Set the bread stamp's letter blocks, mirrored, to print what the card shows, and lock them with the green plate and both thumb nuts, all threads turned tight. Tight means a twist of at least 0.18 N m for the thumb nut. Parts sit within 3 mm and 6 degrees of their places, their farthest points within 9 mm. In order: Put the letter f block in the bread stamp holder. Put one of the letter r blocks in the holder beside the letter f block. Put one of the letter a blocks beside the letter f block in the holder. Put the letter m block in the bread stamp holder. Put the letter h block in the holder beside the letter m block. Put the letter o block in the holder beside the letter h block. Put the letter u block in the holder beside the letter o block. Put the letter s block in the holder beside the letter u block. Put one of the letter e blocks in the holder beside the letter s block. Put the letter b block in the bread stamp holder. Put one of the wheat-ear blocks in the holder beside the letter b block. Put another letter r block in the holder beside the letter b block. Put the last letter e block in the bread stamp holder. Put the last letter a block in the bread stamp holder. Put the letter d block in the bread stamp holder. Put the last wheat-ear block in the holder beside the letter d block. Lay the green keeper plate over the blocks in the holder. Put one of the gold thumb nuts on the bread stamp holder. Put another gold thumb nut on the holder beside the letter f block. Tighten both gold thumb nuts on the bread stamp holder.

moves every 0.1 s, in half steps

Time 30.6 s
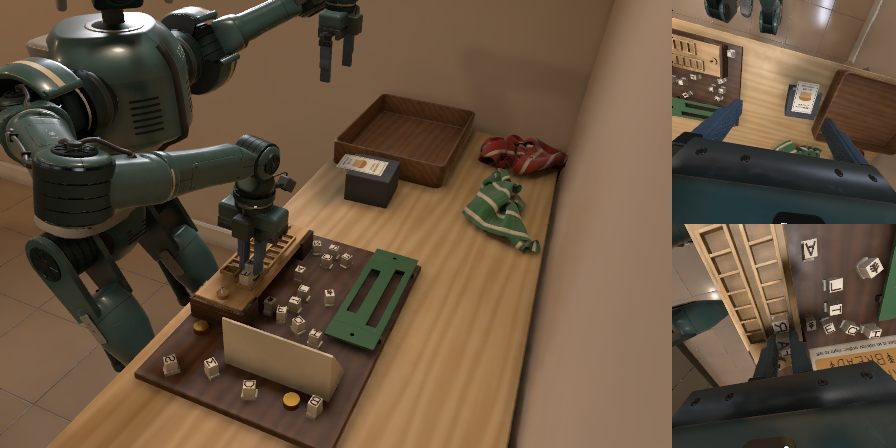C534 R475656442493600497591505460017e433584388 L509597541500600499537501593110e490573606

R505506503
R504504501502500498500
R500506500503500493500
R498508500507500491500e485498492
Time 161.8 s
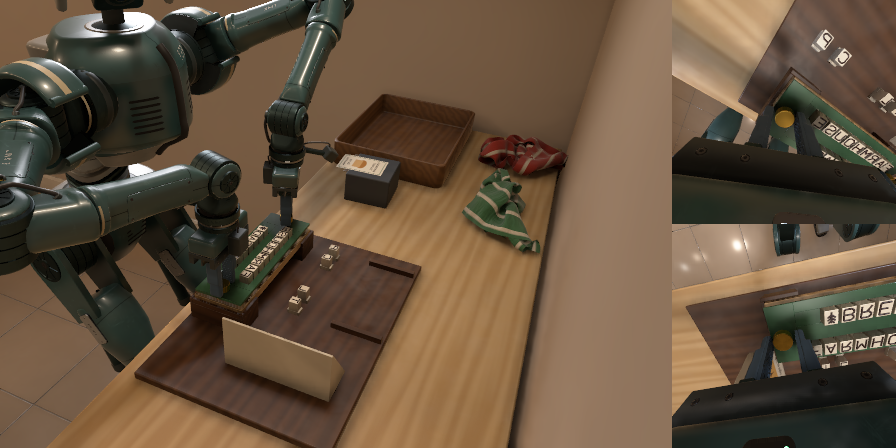C534 R464657430499600501530499595031e412594377 L488657486500600499508499400026e503561548

R500500500500564500500 L500500502500564500500
R500500500500604500500e502496500 L500500502500604500500e507512507
R500500500500610500500 L500500500500610500500
R500500500500610500500 L500500500500610500500
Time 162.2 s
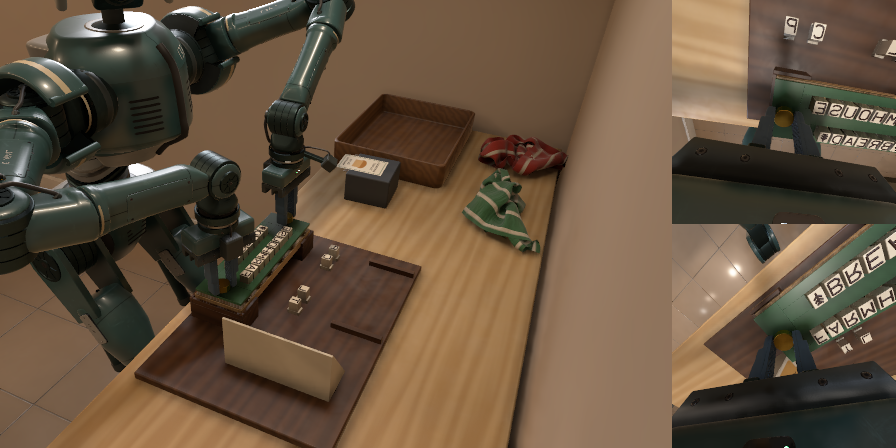C534 R464657430499600501580500560024e412593377 L488657486500600499448499415025e504563549

R500500502500612500500 L500500500500612500500
R500500502500612500500e502500500 L500500500500612500500
R500500502500610500500 L500500500500610498500
R502500502500610500500 L500500500500610498500
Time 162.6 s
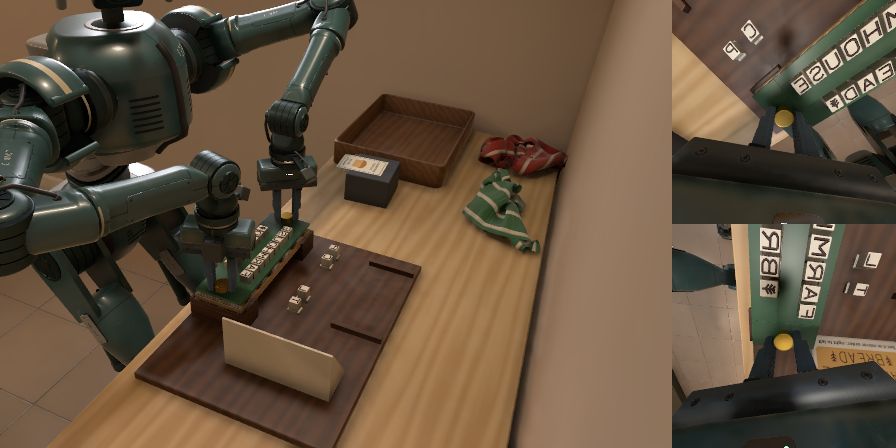C534 R464657430499600500598501481024e412594377 L488657487500600499402500481025e506567551

R502500502500610500500e500498500 L500500500500610500500e503510504
R502500502500612500500 L500500498500612500500
R502500502500612498500 L500500498500612500500
R502500502500610498500 L500500498500610500500
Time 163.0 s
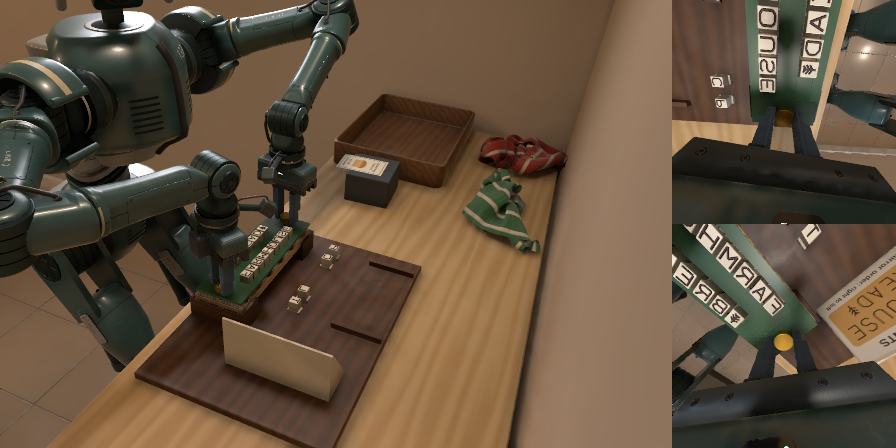C534 R463657430499600500552501415024e412594377 L488657487500600500420500560025e507570552

R504500499500612498500e500500498 L500500498498612500500
R504500499500610498500 L500500498498610500500
R504500499500612498500 L500500498500612500500e502506502
R504500499500610498500 L500500498500610500500
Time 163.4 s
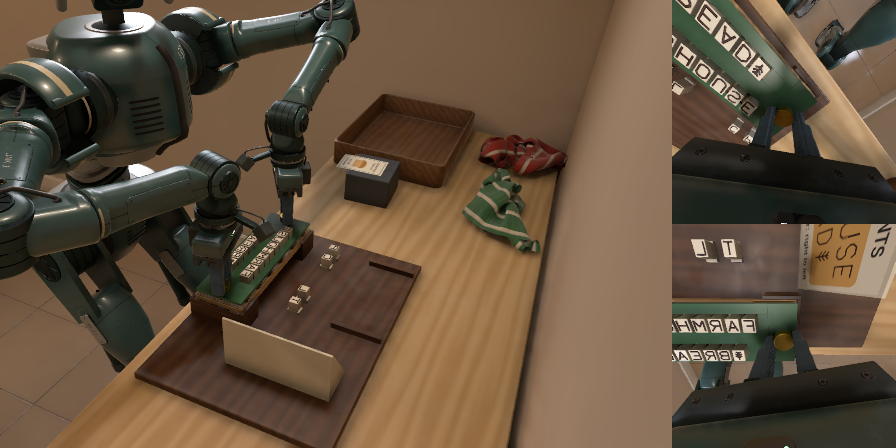C534 R463657430499600501471500404024e412595377 L488657487500600500491500600025e508573553

R504500499500610498500e502496500 L500500498498610500500
R504500499500612500500 L500500498498610500500
R504500497500612500500 L500500498500612498500
R504500497500612498500 L500500498498612500500e503508504
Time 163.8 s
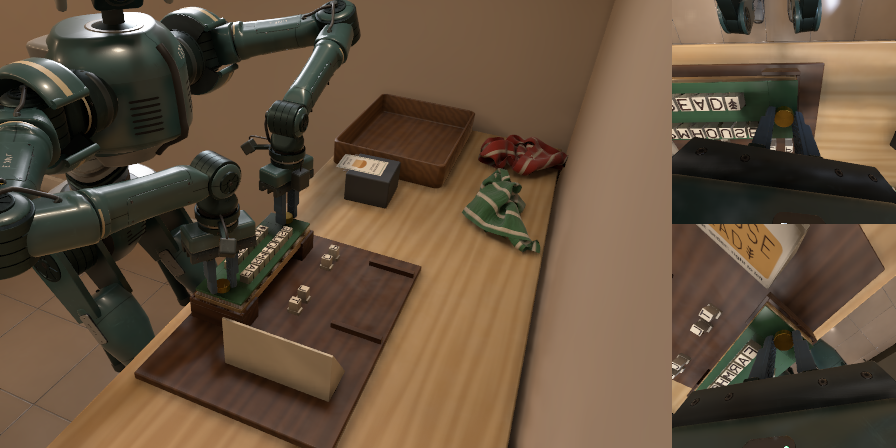C534 R463657431499600501410499457024e412595377 L488657487500600500567500574025e509576554

R502500498498610498500 L500500498498610500500
R502500498500612500500 L500500498500610500500
R502500498500604500500e500498500 L500500498500604500500e503506504
R502500498500566500500 L500500498498566500500
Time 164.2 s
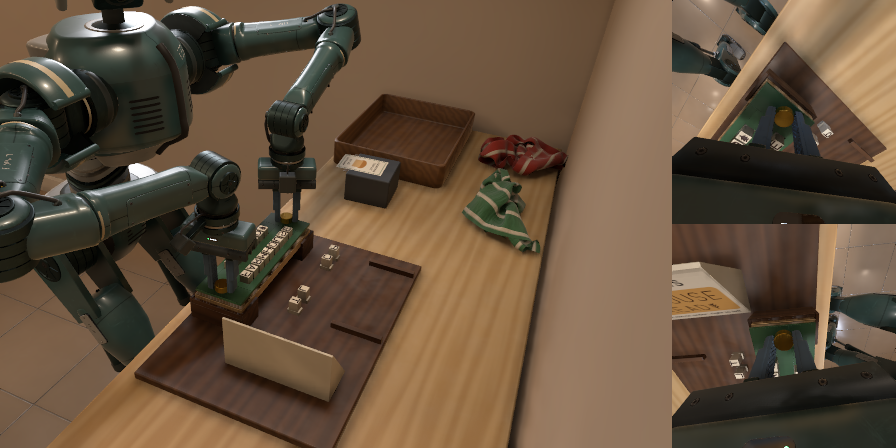C534 R464657430499600501407499536024e412596377 L488657487500600500600500502025e509578554

L500498500500522500500
hold
hold
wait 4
R502500498500454500510 L500496500500454500510
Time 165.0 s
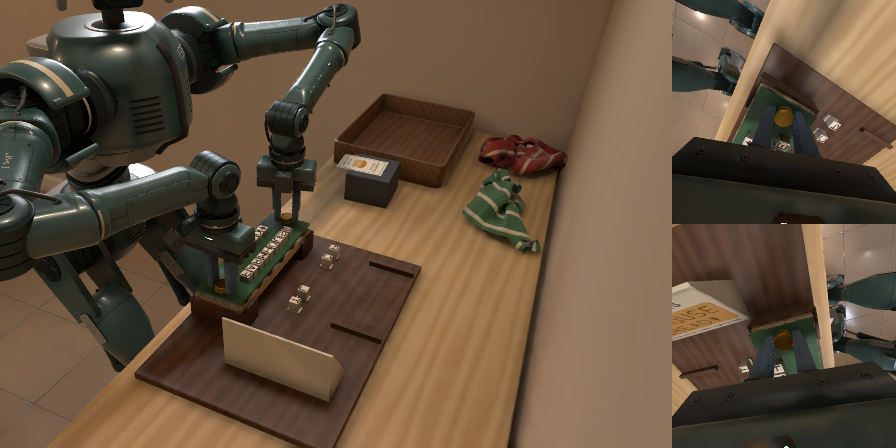C534 R464657430499600501411499545024e412596377 L488657487500600500600500492025e509578554

R502500498500408500507 L500496500500408500506
R500500500498388500500 L500500500500390500500e498488500
R498500500500388500500 L498502500500390500500
R500500500500388500500 L498500500500390500500
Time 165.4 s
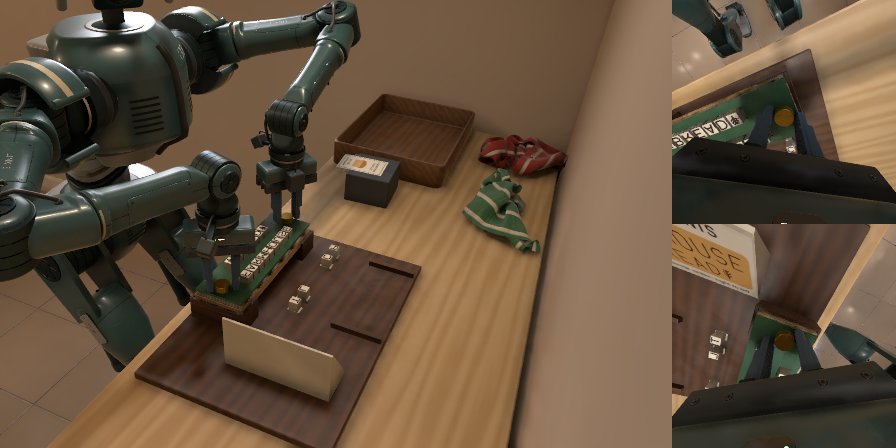C534 R464657430499600501404499472031e412596377 L488657487500600499578500562031e509576554

R500500500500390500500e500492500 L500500500500390500500e498488498
R500500500500388500500 L502500500500388502500
R500500500500388500500 L500500500500388500500
R500500500500388500500 L500502502500388500500e496488499
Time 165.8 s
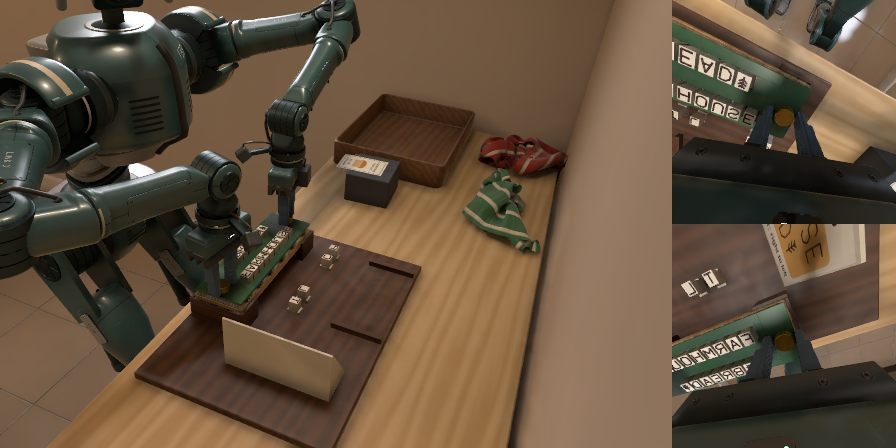C534 R464657430499600501456500410031e412595377 L488656486500600500507500600031e508574553

R500500500500388500500 L500500500500388500500
R500500500500390500500e500492498 L500498500498388500500
R500500500500390500500 L500500500500390500500
R500500500500390500500 L500500500500390500500e495486495
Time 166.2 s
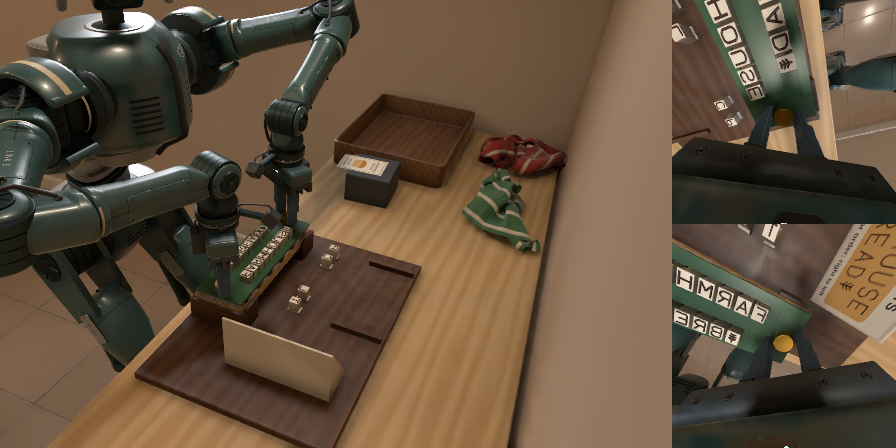C534 R464657430499600500537501407031e412594377 L488656487500600499431501572031e507571552

R500500500500388500500 L500500500500388500500
R500498500500388500500 L500500502500388500500
R500500500500388500500 L500500500500390500500e495484495
R500500500500390500500 L500500500498390500500
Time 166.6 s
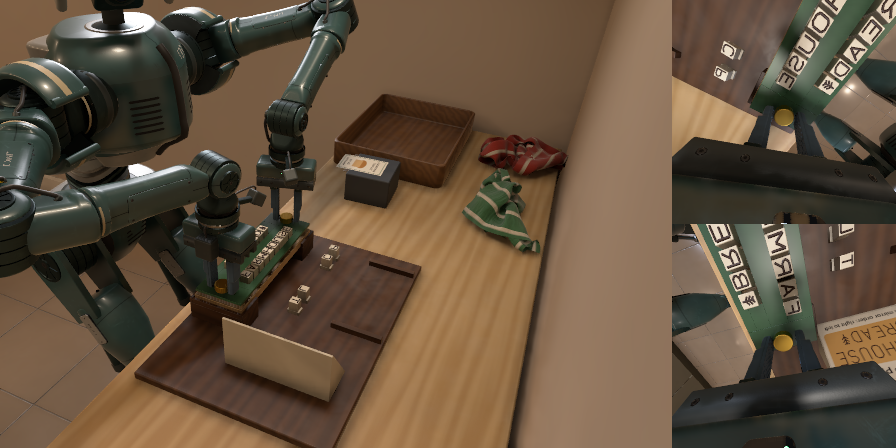C534 R464657430499600500594501465031e412594377 L488656487500600499400500498031e506568551

R500500500500390500500 L500500500500388500500e493482493
R500500500500388500500 L500500500500388502500
R500500500500388500500e500494500 L500500500500390500500
R500500500500390500500 L500500500500390500500e491478491
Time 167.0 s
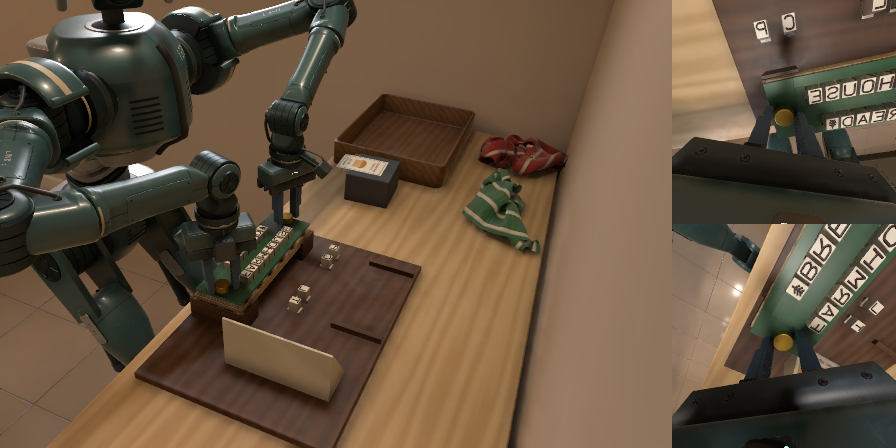C534 R464657430499600501593500537031e412594377 L488656487500600499427499431031e505565550

R500500500500390500500 L500500500500390500500
R500500500500388500500 L502500500500388500500
R500500500500404500469 L500500500500404500469
R500500500500482500500 L500500500500482500500
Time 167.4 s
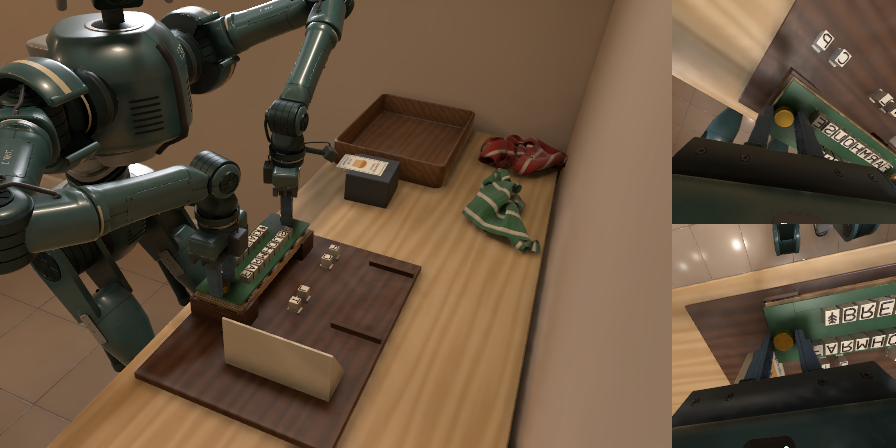C534 R464657430499600501530499595028e412593377 L488656486500600499508499400027e503561548

R500500500500564500500 L500500500500564500500e505510505
R500500500500604502500e502498502 L500500502500604500500e503506506
R500500500500612500500 L500500502500612500500e510520511
R500500500500612500500 L500500500500612500500
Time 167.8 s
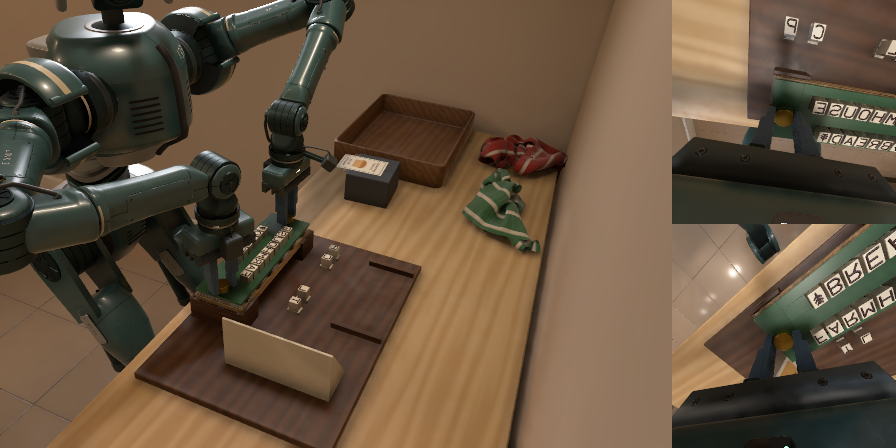C534 R464657430499600501580500559025e412593377 L488657486500600499447499415025e504563549

R500500500500610500500 L500500500500610500500
R500500500500612500500e502500500 L500500500500612500500e507516507
R500500502500610500500 L500500500500610500500
R502500502500610500500 L500500500500610498500
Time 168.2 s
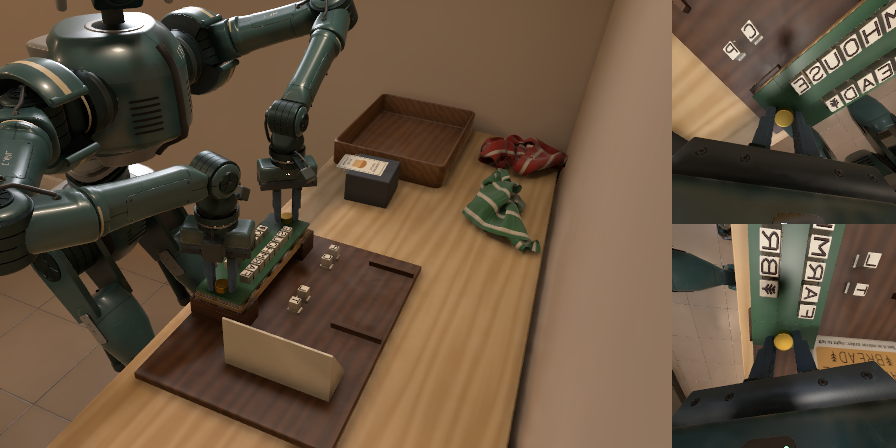C534 R464657430499600501598501481025e412594377 L488657487500600499402500482025e506568551

R502500502500610500500 L500500500500610498500
R502500502500612500500e500498500 L500500500500612500500e505512503
R502500500500610500500 L500500500500610500500
R502500500500610500500 L500500500500610500500
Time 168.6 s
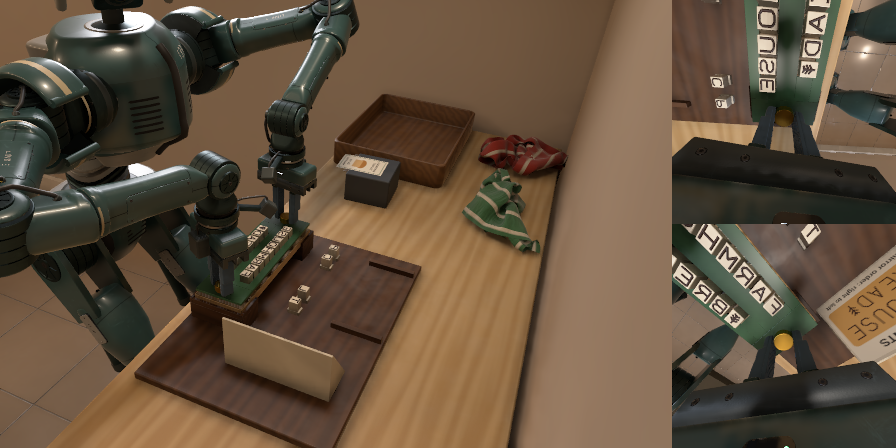C534 R463657430499600501552501414025e412594377 L488657487500600500420500560025e507571552

R504500499500610500500 L500500500500610500500e503508504
R504500499500612498500e502498500 L500500500498612500500
R504500499500612498500 L500500500500612500500
R504500499500610498500 L500500500500610498500
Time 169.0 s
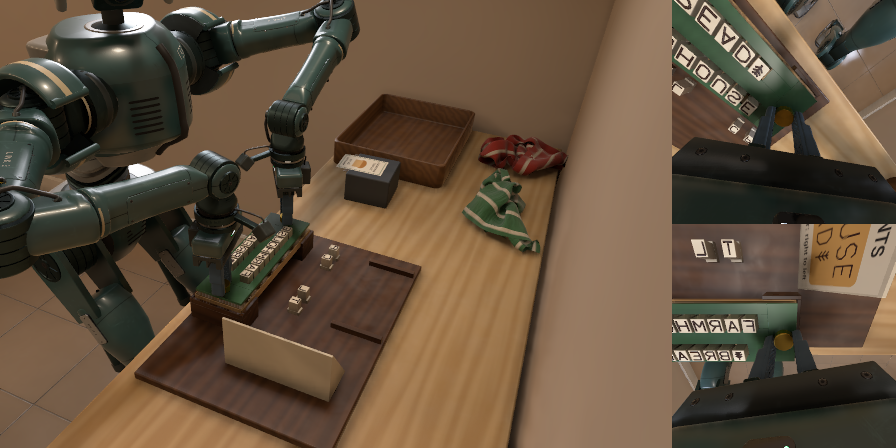C534 R463657430499600501471500404025e412595377 L488657487500600500491500600025e508574553

R504500499500612498500 L500500500498610500500e503508504
R504500497500612500500 L500500498500612500500
R504500497500610500500e500498498 L500500498500610500500
R504500497500612498500 L500500498500612500500e503508504
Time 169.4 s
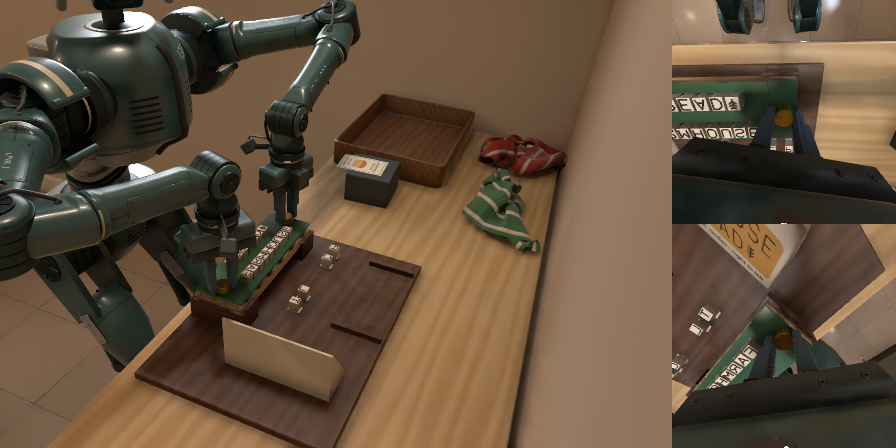C534 R463657431498600501410499456025e412595377 L488657487500600500567500574025e509576554

R502500498498612498500 L500500498500612500500
R502500498498612500500 L500500498500610500500
R502500498500598500510 L500500498498596500510
R502500498500518500506 L500500500498518500506e498496500
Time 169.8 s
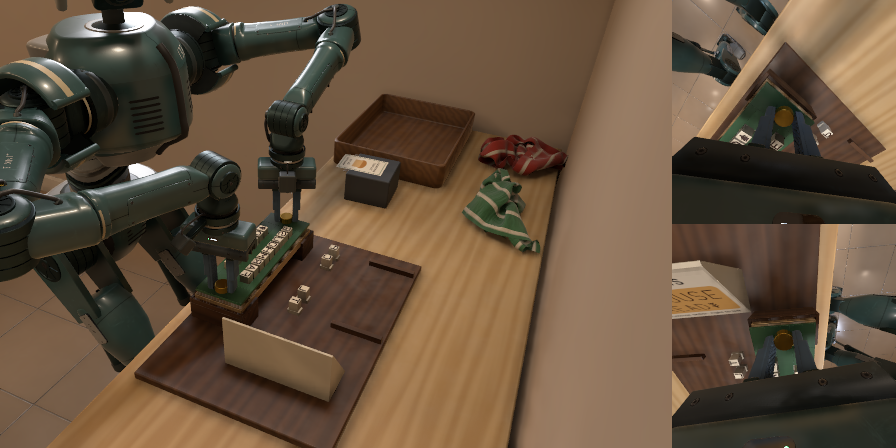C534 R464657430499600501404499527025e412596377 L488657487500600500599500512025e509578555

R500500500500436500500 L500500500500436500500
R500500500500396500500 L500500500500396500500
R500500500500390500500e500490498 L500500500500390500500
R500500500500388500500 L500500500500388502500
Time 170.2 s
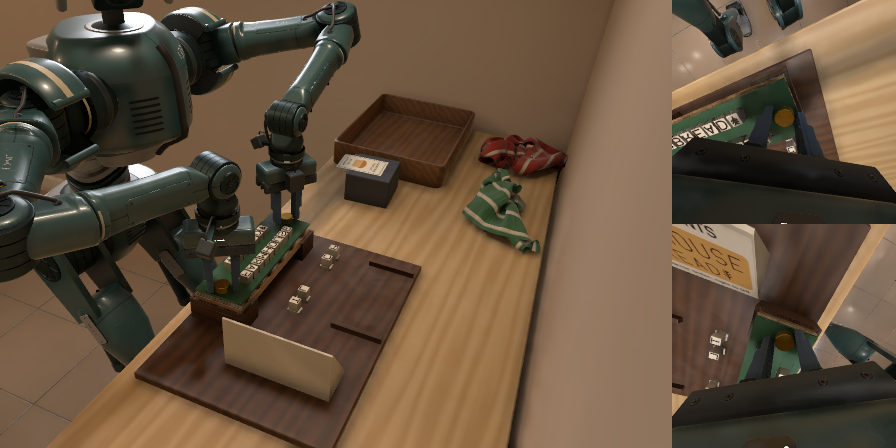C534 R464657430499600501404499472031e412595377 L488657487501600499578500562031e509576554

R500500500500390500500 L500500500500390502500e497488496
R500502500500390500500 L502500500500390500500
R500502500500390500500 L500500500500390500500
R498500500500390500500 L500500502500390500500e495488495
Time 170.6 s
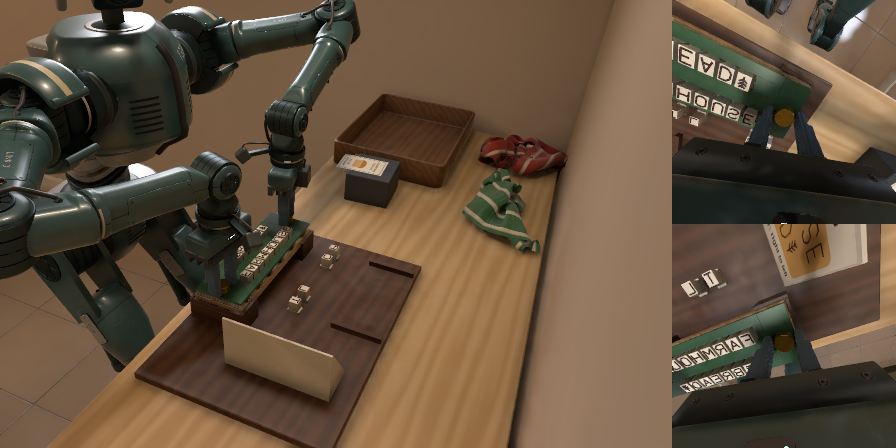C534 R464657430499600501456500410031e412595377 L488657486500600499506501600031e508574553

R500498500500390498500 L500500502500390500500
R500500500500388498500 L500500500500390502500
R500500500500388500500 L500500500500390502500
R500500500500390500500e502492500 L500500500500388500500e495484495
